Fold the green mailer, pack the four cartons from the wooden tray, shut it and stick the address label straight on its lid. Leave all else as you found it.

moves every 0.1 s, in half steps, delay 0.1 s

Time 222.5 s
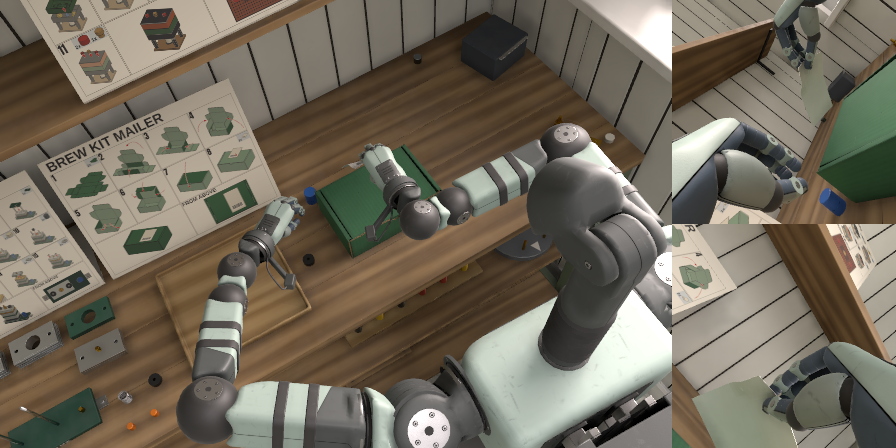C559 R486750428475569568461428558000t513535604i518545605m504542605r490538602e576733416 L450764409525581553465559427006t512470604i518451606m504451605r489451603e432714300

R508512498509482485500m500499500r500499499
R508512498507482488500
R507510496507484488500
R506506498504490493500
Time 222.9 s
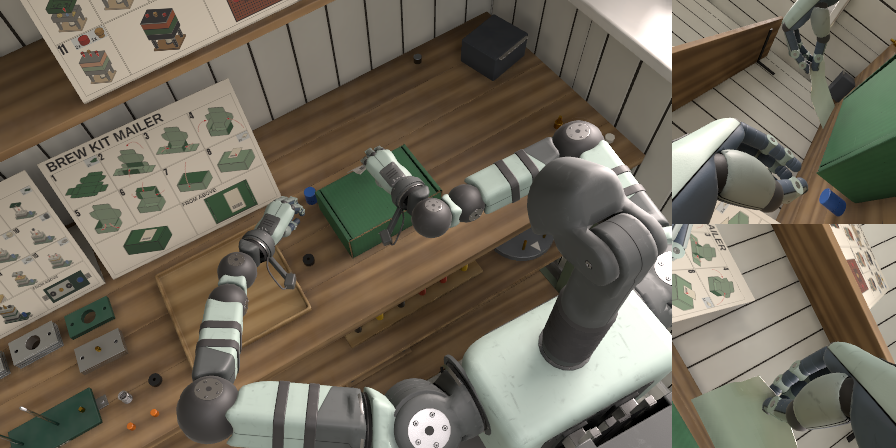C559 R488753428473567569447430547000t513535604i518545605m503542606r490538602e581734417 L450764409525581553465559427006t512470604i518451606m504451605r489451603e432714300

hold
R504500499500500500500
hold
hold
R501506498
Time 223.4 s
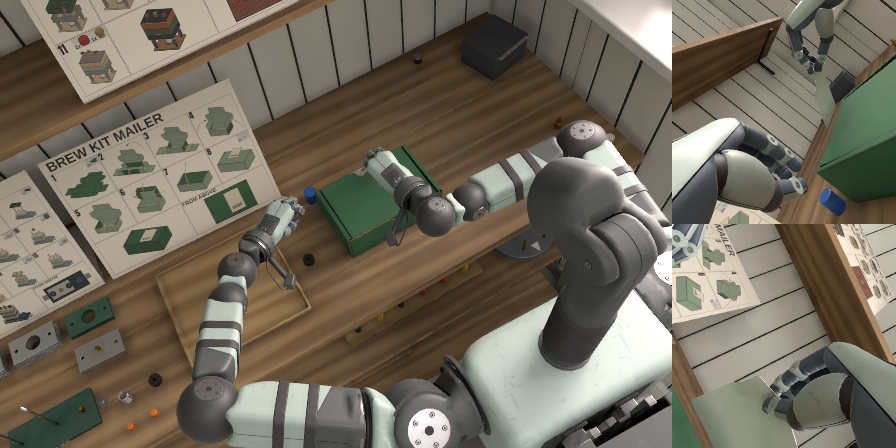C559 R488754428473567569444431545000t513535604i518545605m503542606r490539602e583735418 L450764409525581553465559427006t512470604i518451606m504451605r489451603e432714300

R501516498 L507498502500502500500
R502520499 L528500520502506499500
R505520497 L550504541502510499500
R509520487502500501500 L561506550502512499500
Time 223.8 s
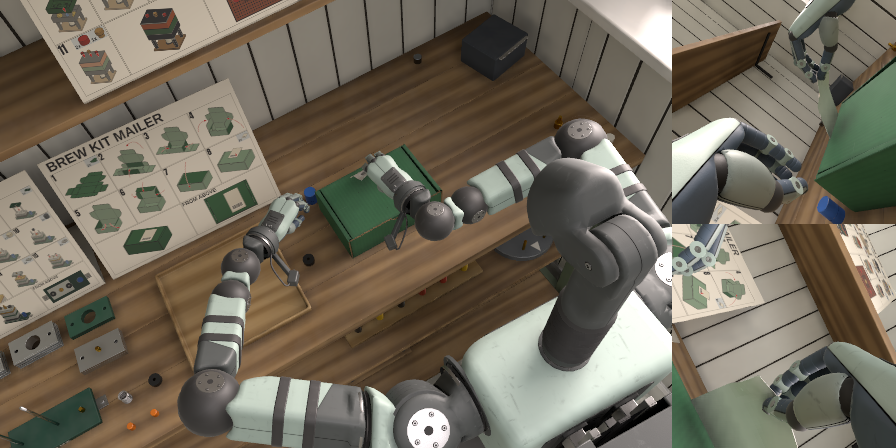C559 R488757428473567569444431545000t513535604i518545605m503542606r490539602e583733418 L454765412527580553463559428006t512470604i518451606m504451605r489451603e432714303

R513522480505500503500 L563506552502514499500
R512522476505500503500 L561504550502514499500
R512524476505500503500 L560504548504512499500e517516564
R513526478505500503500 L561510544504510499500
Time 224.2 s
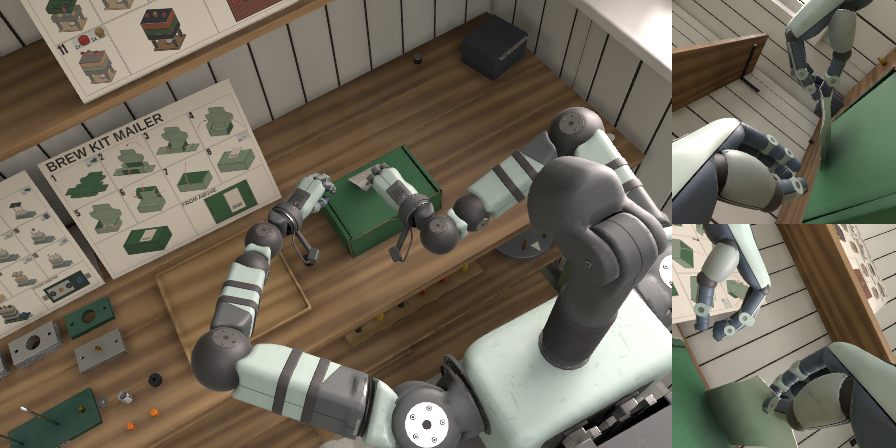C559 R490762424472564571445428543000t513535604i518545605m503542606r490539602e579724417 L467766424533580551456560433006t512470604i518451606m504451605r489451603e435714318

R512528482505500503500 L561516542502506499500
R510530485505500503500 L559524536
R509530485505500503500 L553528529500500500500
R507530488505500503500 L533524516
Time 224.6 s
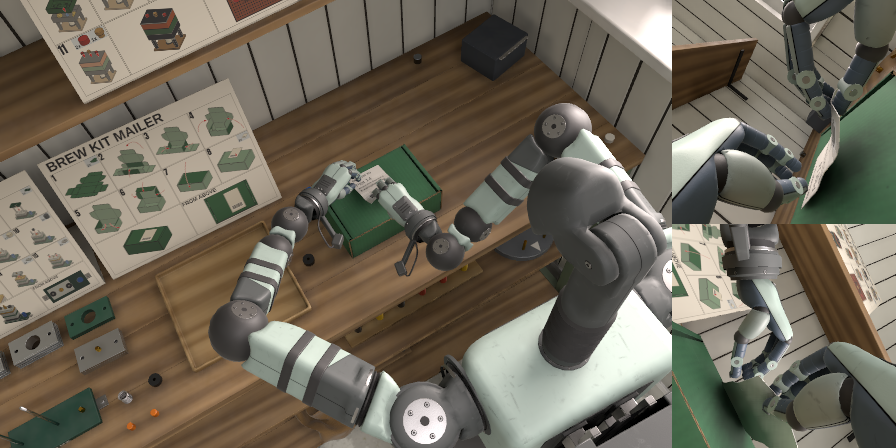C559 R492769421470560574447425539000t513535604i518545605m503542606r490539602e571717413 L480771432535579550454561436006t512470604i518451606m504451605r489451603e439718330

R508530490505500503500 L514520505
R506518492 L504518499
R503504497 L503516497
Ri500494497r499500500 L503512497
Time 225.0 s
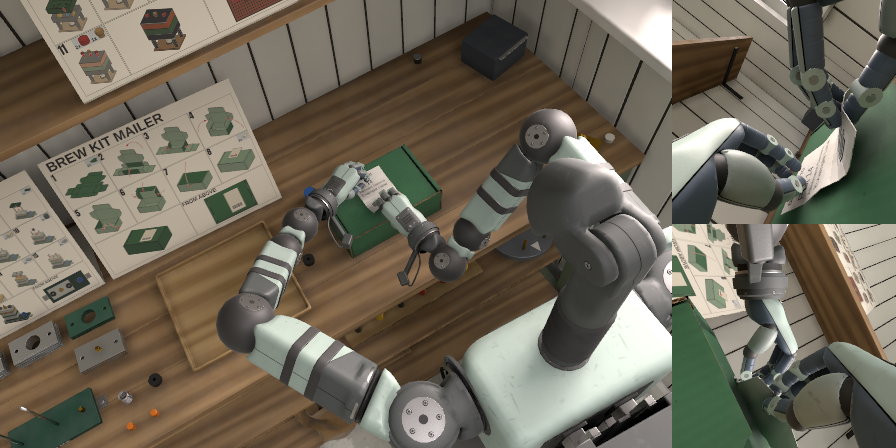C559 R493773419469557576448423537000t513535604i518545605m503542606r490538602e564715409 L483775434536579551455562436003t513467604i518451606m504451605r489451603e441721334

Lt500505501
Lt500507502
Lt500508502
Lt500509503
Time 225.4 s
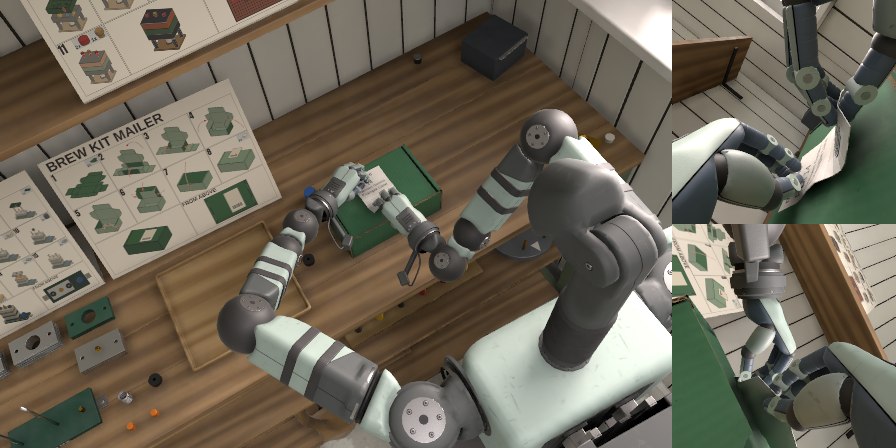C559 R493773419469558576448423537000t513535604i518545605m503542606r489539602e565715409 L483776434536578551455562436001t512465603i518451606m504451605r489451603e441721334

Lt500510503
Lt500511503
R504500501 Lt500511503
Lt501512503
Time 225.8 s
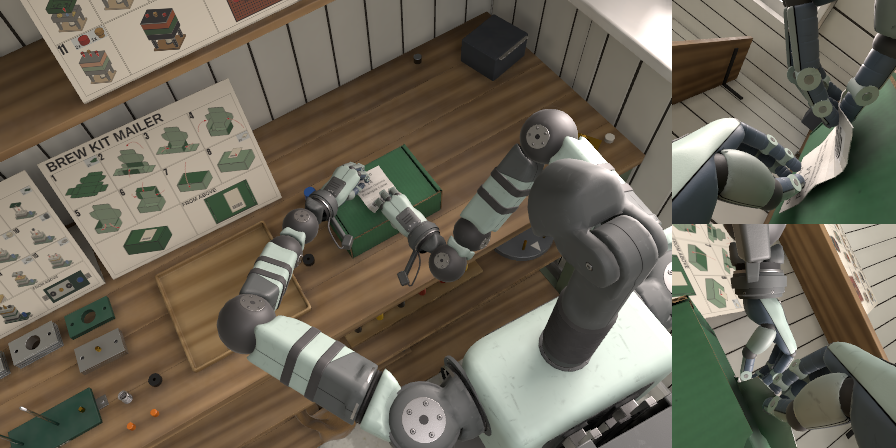C559 R493773419469558576448423537000t513535604i518545605m503542606r489539602e565715410 L483775434536578551455562436002t512466603i518451606m504451605r489451603e441721334

Rt500507497r501499500 Lt501513503
Lt501514503
hold
Rt500504499i499497499 Lt500515503
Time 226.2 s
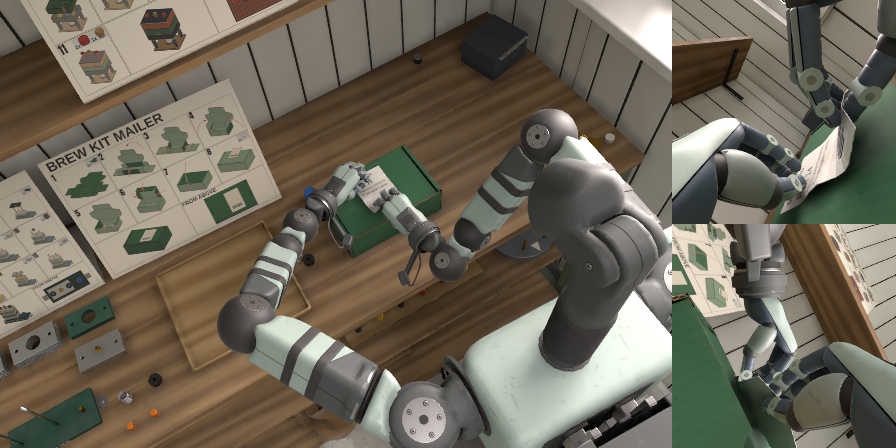C559 R493774419469558576448423537000t513535604i518545604m503542606r490538602e565715410 L483775434536578551455562436003t513467604i518451606m504451605r489451603e441721334

Rt500501500i500501500m500501500r499500500
Rt500499500r499501500 Lt500516502
Rr499502500
Rt500499500i500501500m500501500r500502500 L501512498t500516502
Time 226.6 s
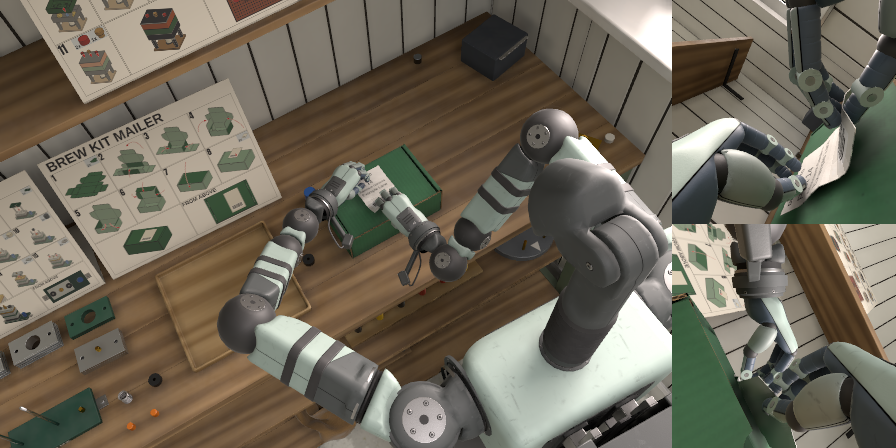C559 R493774419469558576448423537000t513534604i518546605m503543606r489539602e565715410 L483775434536578551455562436004t513468604i518451606m504451605r489451603e441721334

Rt500498500i500502500m500502500r500502500 Lt500516503
Rt499494500i500505500m500506500r500505500 Lt500516503
Rt499491500i500507501m500509500r500510500 Lt500517503
Rt499491500i500505501
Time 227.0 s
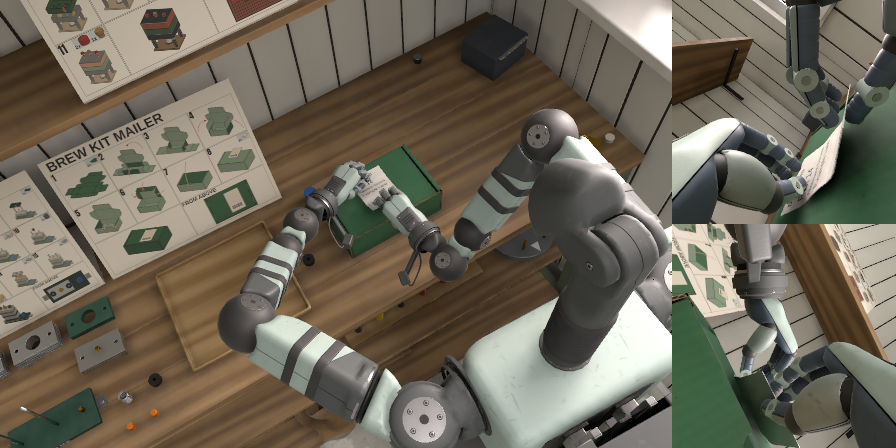C559 R493774419469558576448423537005t513531604i518549605m503547606r489542602e565715410 L483775434536578551455563436004t513468603i518451606m504451605r489451603e441721334

Rt499492500r501509500
Ri499500500 Lt500517503
Lt500518503
R506498492
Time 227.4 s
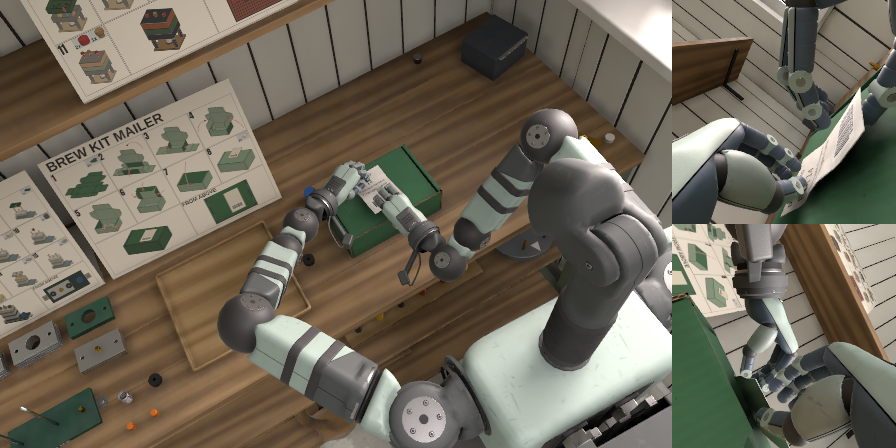C559 R493774420469558576448423537017t513523604i518553605m503553606r490553602e565715410 L483775434536578551455563436005t513469603i518451606m504451605r489451603e441721334

R511498480 Lt499518503
R518496473t499502501 Lt499518503
R518496473t500504501
R516496473t500504500 Lt499518503
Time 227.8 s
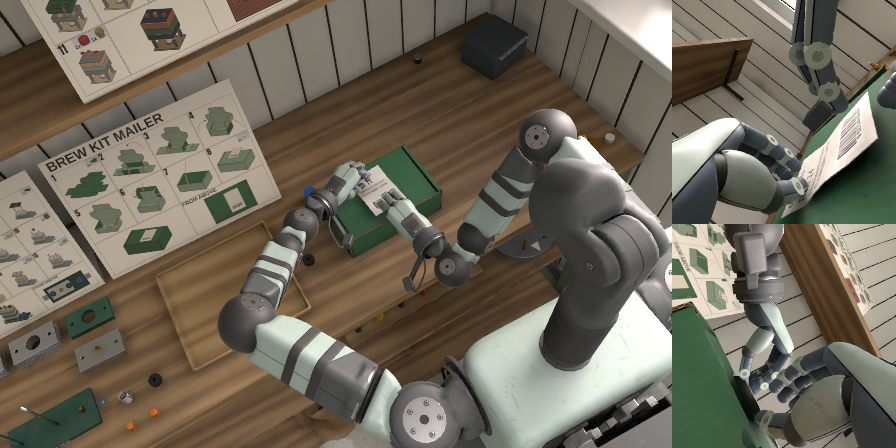C559 R496773415469558576448423537018t512522605i517553605m503553606r490553602e564714409 L483775434536578551455563437006t513470604i518451606m504451605r489451603e441721334

R515498471
R513498478
hold
R504500499
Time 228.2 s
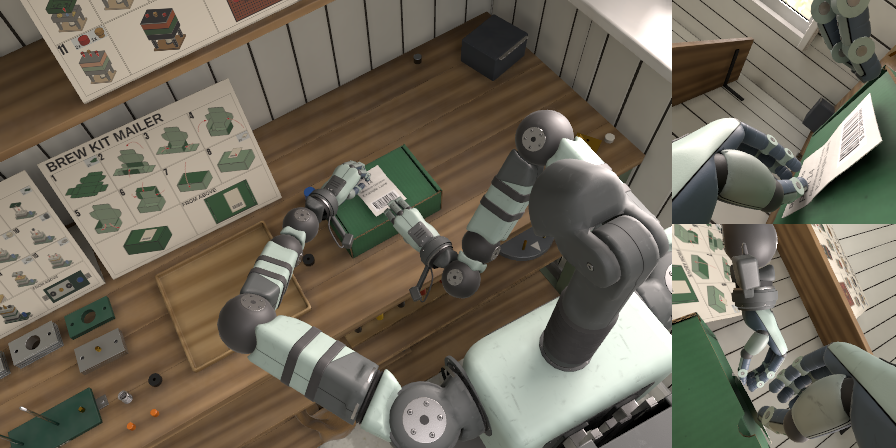C559 R498773410469558576448423537014t512526604i517553605m503553606r490553602e562713407 L483775434536578551455563437006t513470604i518451606m504451605r489451603e441721334

R502500499
hold
Lt499517503
R503496503
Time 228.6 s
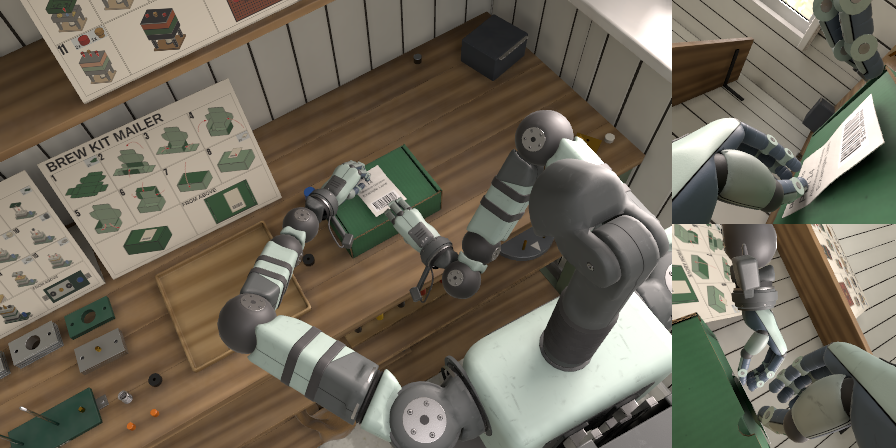C559 R498773410469558576448423537014t512526604i517553605m503553606r490553602e562713407 L483775434536578551455563437006t513470604i518451606m504451605r489451603e441721334

R506474515498500501500
R508452529494498502500
R497466552484496502500 Lt498518502
R484490572474494505500 Lt498518501
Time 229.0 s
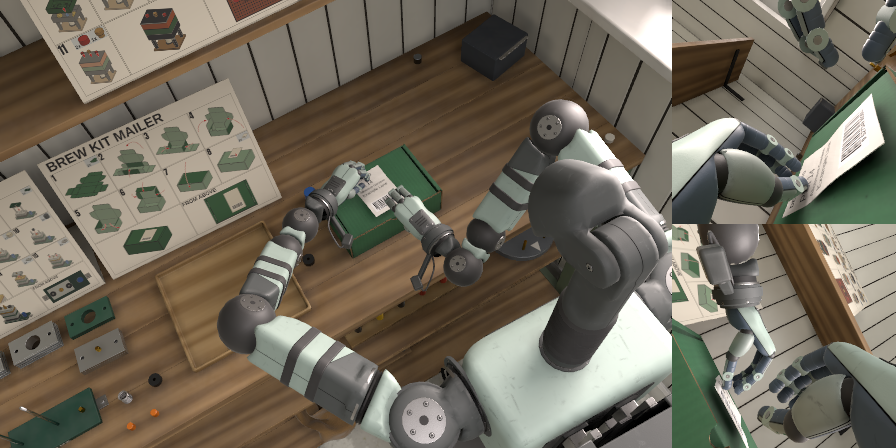C559 R499766415468560573448424540014t512526604i517553605m503553606r490553602e568710410 L483774434536578551455563437005t513469605i518451606m504451605r489451603e441721334

R479500576474494505500
R479502570479494506500
R482502567481494505500e575626509
R483502569480494503500e557610495
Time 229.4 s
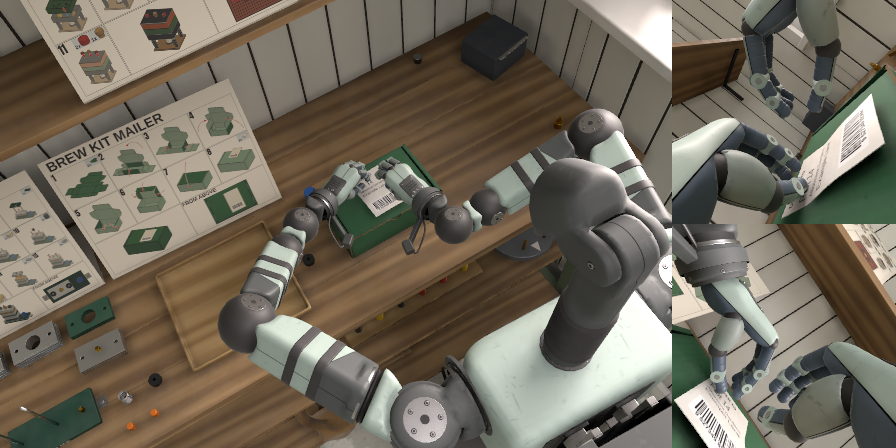C559 R494767430463572559448431551014t512526604i517553605m503553606r490553602e588729419 L483775434536578551455562436006t513470604i518451606m504451605r489451603e441721334

R483506571478494504500e530576490
R483522560482494503500e508542492
R483538546488496503500
R486536526 Lt499516502
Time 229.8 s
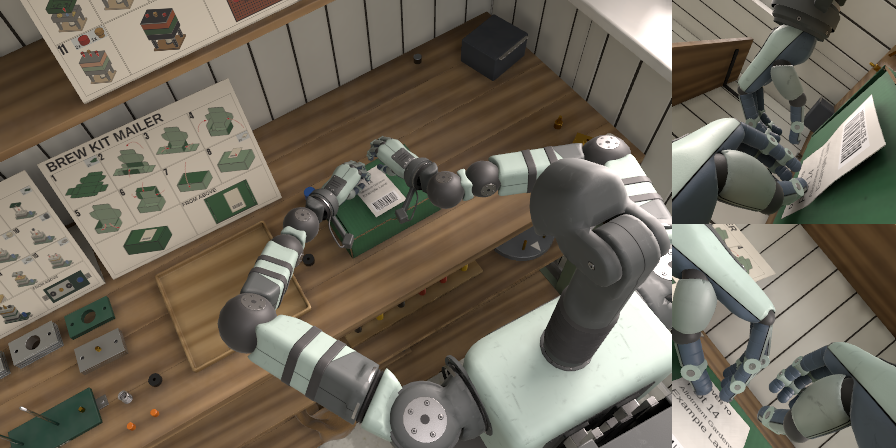C559 R489771443460579547447438558014t512526604i517553605m503553606r490553602e596746418 L483775434536578551455562436006t513470604i518451606m504451605r489451603e441721334

R494526510
R501514502
hold
Lt499516503
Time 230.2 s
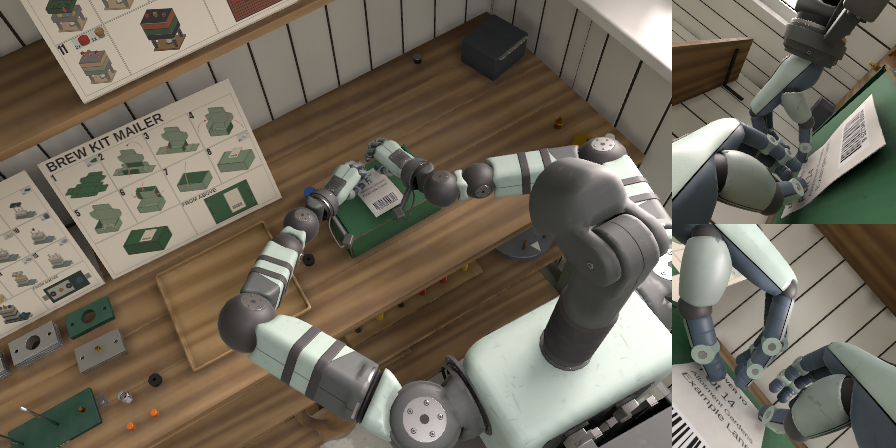C559 R488776445459579546448438559013t513527604i517553605m503553606r490553602e595747417 L483775434536578551455562436006t513470603i518451606m504451605r489451603e441721334

hold
Rt500499501
Lt499515503
R500502500
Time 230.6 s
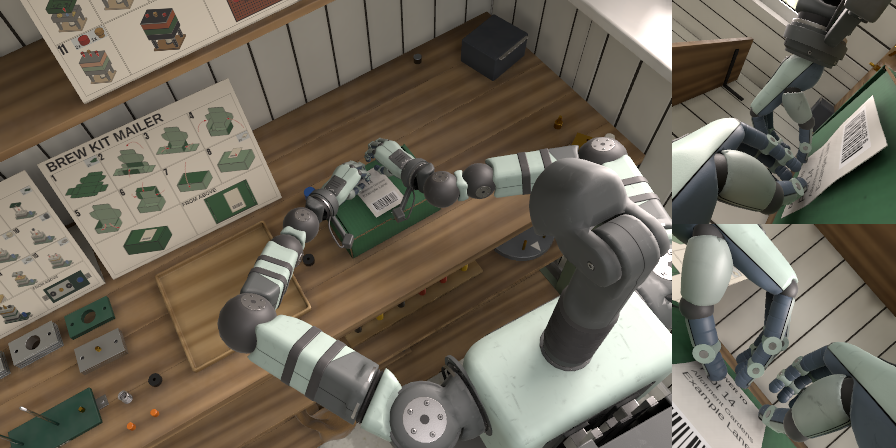C559 R488776445459579546448438559013t513527604i517553605m503553606r490553602e595747417 L483775434536578551455563436006t513470604i518451606m504451605r489451603e441721334

R498502499
hold
Rt500497501
R500502500
hold
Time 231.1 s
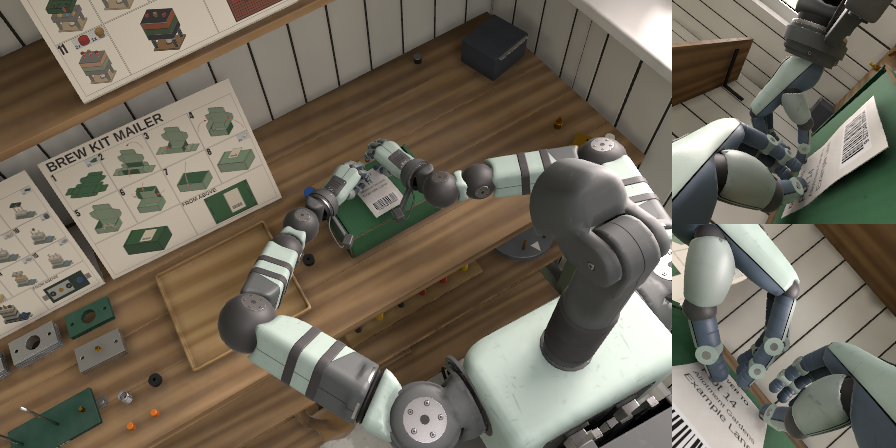C559 R488776445459579546448438559012t512528605i517553605m503553606r490553602e594747417 L483775434536578551455562436005t513469604i518451606m504451605r489451603e441721334

R501504496
R510504483t501496500
R517504469
R519504464t501493501
R519504464
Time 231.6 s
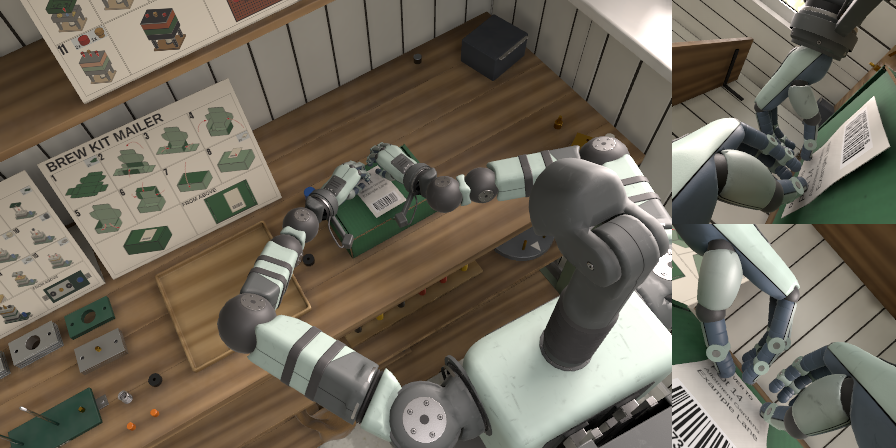C559 R490776442459579546448438559011t513529604i517553605m503553606r490553602e596747418 L483775434536578551455562436005t513469604i518451606m504451605r489451603e441721334

R515504463t500493501e504506499
R513504462t500493501e502504499
R512506460499500498500t500492502
R512506460t500491502
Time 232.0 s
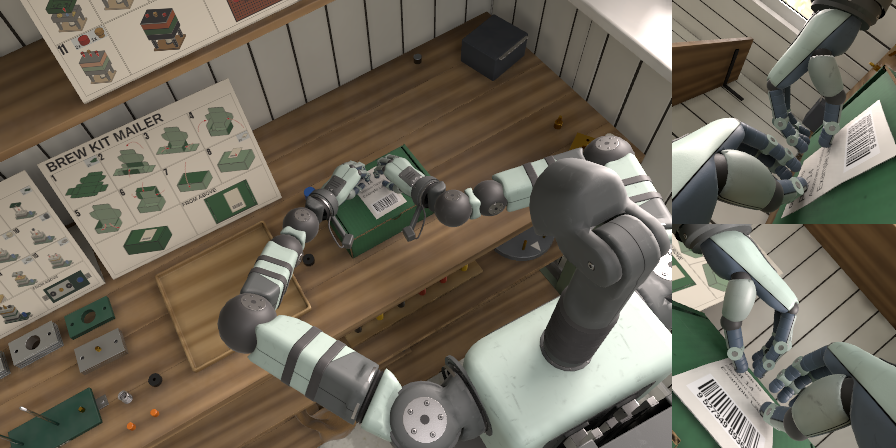C559 R493776434459579546448438559011t513529603i517553605m503553606r490553602e597746418 L483775434536578551455562436005t513469604i518451606m504451605r489451603e441721334

R510506458t499490502
R510504458t499490502
R510504458t499490502
R511496464t500490502 L497504495
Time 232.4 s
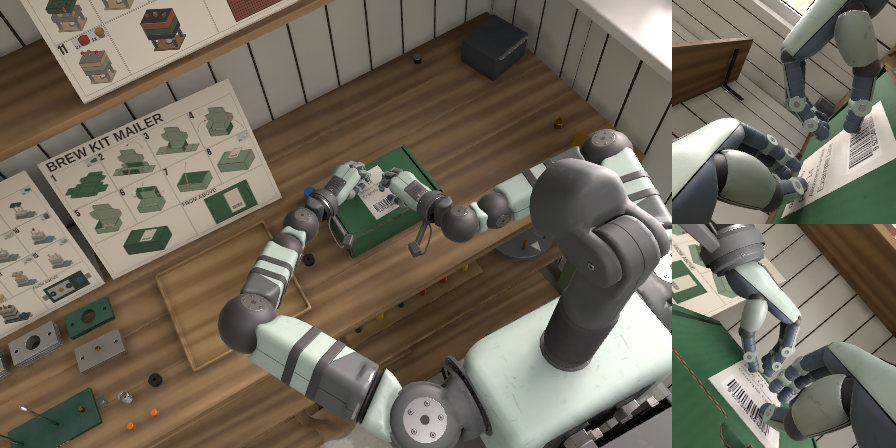C559 R496776425459579546448438559012t513528604i517553605m503553606r490553602e595742419 L483775434536578551455562436005t513469604i518451606m504451605r489451603e441721334

R520468480t500490502 L484476486
R531446500t500489501i500503500m500502500r500502500 L468452473t499517502i500497500m500497500r500497500
R544448517500498500500t500498500i500504500m500504500r500504500 L461448463500494500500t500510500i500495500m500494500r500494500
R549462529501496502500t500506499i500501500m500501500r500501500 L460460457498488501500t501492499i500499500m500499500r500499500e478480442
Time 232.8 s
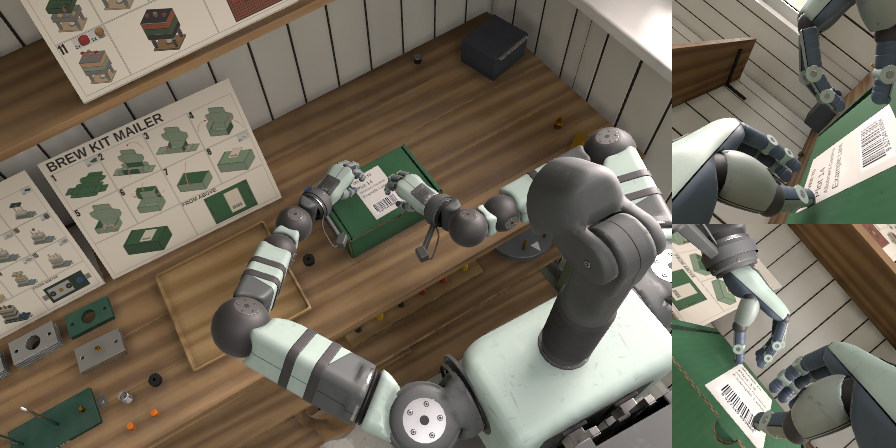C559 R499770422460579546447439559022t512519606i517553605m503553606r490554602e600745418 L479770432535579550455561436019t512483607i518451606m504451605r489451603e439717330

R554470542502494501500t500504499i500502500m500503500r500503500e569566465 L453472448498486501500t501490498i500498500m500498500r500498500
R561474552502494501500t500504499i501500500m500500499r500500501e570538469 L444478442499486502500t501489498m499500500
R569480558500494500500t500498500i500504500m500504500r500504500e575490485 L438480438498484501500t500498499i500496500m500496500r500496500
R569478556500492500500t500501500i500501500m500501500r500501500e577450494 L438480436498484501500t500499500i500498500m500499500r500498500
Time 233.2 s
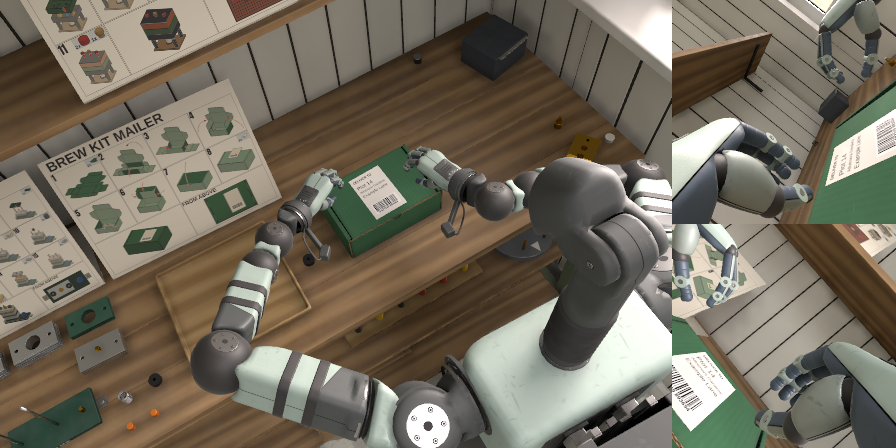C559 R511764430457579545445438556022t513522605i518556605m503556605r490557602e616760411 L468763421529580553461560431015t513476605i518448606m504448605r489448603e434713314

R567476557500494500500t500497500i500504500m500504500r500503500e577444492 L438480436498484501500t500503500i500497500m500497500r500497500
R566478555500494500500t500494500i500506500m500506500r500506500e571442486 L438480438498484501500t500506500i500494500m500494500r500494500
R547486537t500490500i500509500m500509500r500509500e549456489 L458486457498488501500t500509500i500491500m500491500r500491500
R519492516500498500500t500489500i500511500m500511500r500511500 L485494481t500511500i500489500m500489500r500489500
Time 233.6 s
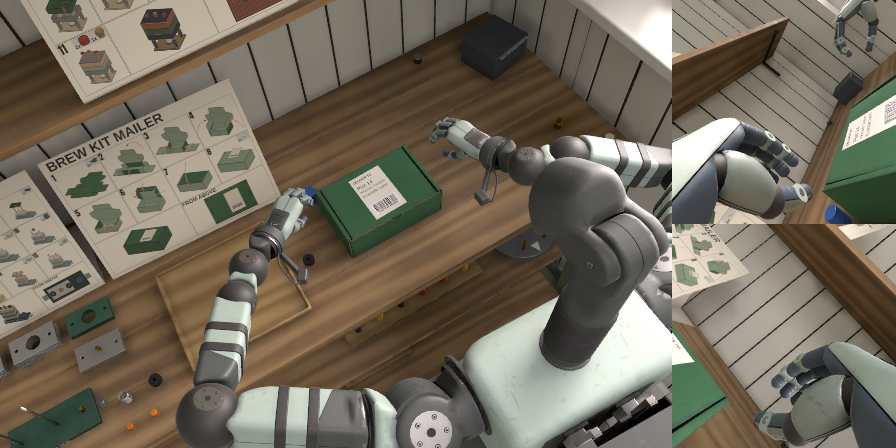C559 R525759443455579542442438554028t513519605i518560605m503560605r490560602e633748409 L453759407522580555470560425021t513477605i518444606m503444605r489443603e432714295

R503498503 Lt500511500i500489500m500489500r500489500
Lt500509500m500492500
hold
Rt500499500
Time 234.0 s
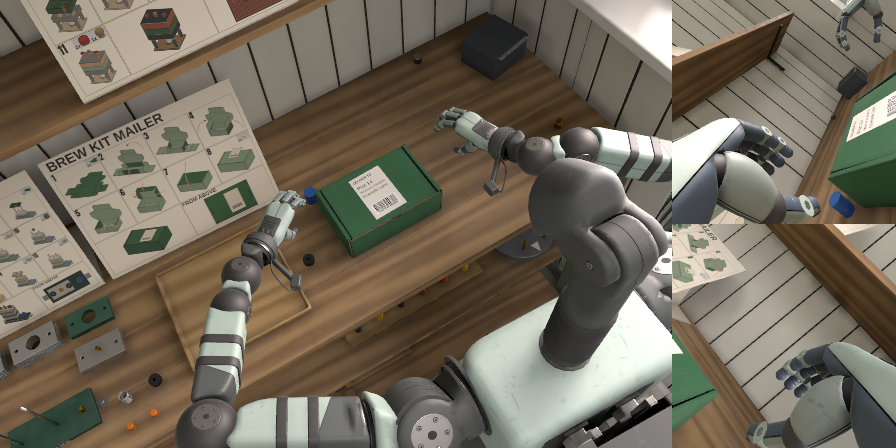C559 R527759445455579542442439553049t512509605i518570605m503570605r490570602e636745409 L451758405521581555472559424046t513490605i518431606m503431605r489431603e432715292

hold
R501498496
hold
R501498498
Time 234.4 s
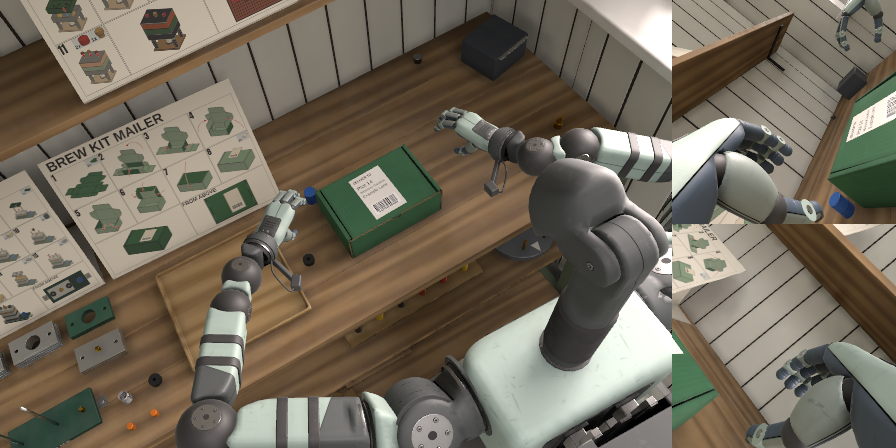C559 R528759445455579542442439553050t512508605i518571605m503571605r490571602e636745409 L451758405521581555472559424050t513492605i518430606m503430605r489430603e432715292

hold
hold
hold
hold
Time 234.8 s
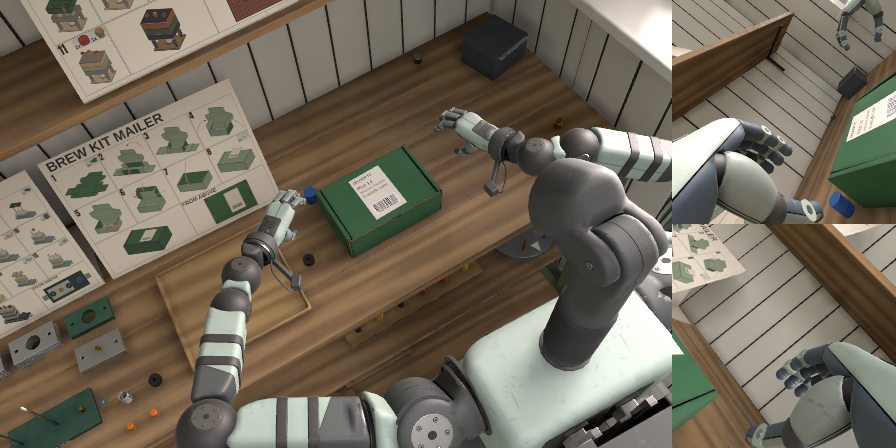C559 R527758445455579542442439553050t512508605i518571605m503571605r490571602e636745409 L451758405521581555472559424050t513492605i518430606m503430605r489430603e432715292

hold
hold
hold
hold
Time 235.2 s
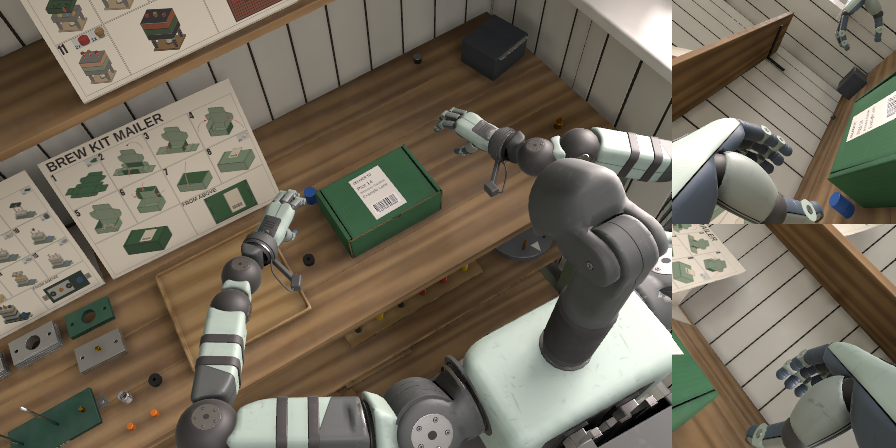C559 R527758445455579542442439553050t512508605i518571605m503571605r490571602e636745409 L451758405521581555472559424050t513492605i518430606m503430605r489430603e432715292

done
